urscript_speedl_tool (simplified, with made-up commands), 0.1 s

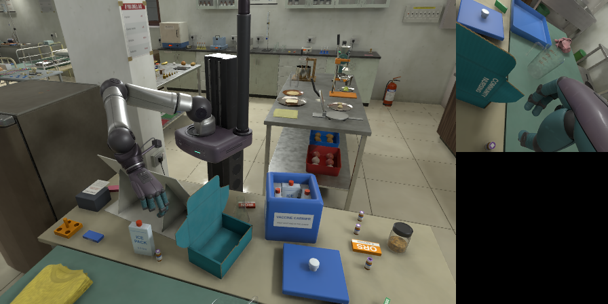R -228 564 679, 1 100 -1, 73 -2 -69, 30, tips 15 25 125, 24 70 125, 6 69 125, -10 40 66, -21 39 60. Base. Camera 793, -1 47 88, 100 1 0

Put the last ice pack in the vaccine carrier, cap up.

speedl(in_tool([-0.016, -0.093, 0.053, 0.00, 0.00, -0.71]), a=5)
rq_move(176)
set_thumb([0.000, 0.000, 0.000])
set_index([0.000, 0.000, 0.000])
set_middle([0.000, 0.000, 0.000])
set_ring([0.000, 0.000, 0.000])
set_little([0.000, 0.000, 0.000])
set_base([0.000, 0.000, 0.00])
